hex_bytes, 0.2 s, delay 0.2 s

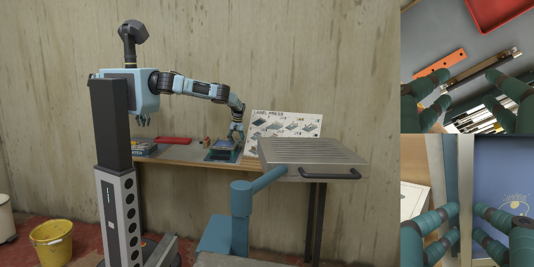R 212 492 1702, -9 100 3, -96 -9 27, 14, tips 19 -16 129, 19 14 130, -19 13 131, -19 -17 130. L -415 421 1966, 2 100 -3, 70 -4 -71, 40, tips 19 28 131, 19 -28 131, -19 -28 131, -19 28 131. Base. Camera 1426, 0 25 97, 100 2 0

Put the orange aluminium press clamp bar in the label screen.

7F98156E7800800800DD27FF7EF8158008348158008498038007E580F75173E8B27C77C0BC8A47800800800800800800800800800800800800800800800
